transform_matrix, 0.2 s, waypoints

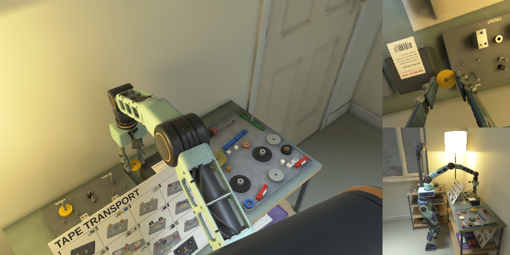R 669 -106 126, 0 -1 -100, 3 100 -1, 42. Base. Camera -63 259 1056, 55 -46 -70, -65 -76 0
matrix: -1.000 0.025 0.003 0.669 0.025 1.000 -0.006 -0.106 -0.003 -0.005 -1.000 0.126; gripper: 0.042
base: 0.000 0.000 0.000

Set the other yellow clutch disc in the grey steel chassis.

matrix: -1.000 0.024 0.007 0.690 0.024 1.000 -0.004 -0.061 -0.007 -0.004 -1.000 0.125; gripper: 0.038
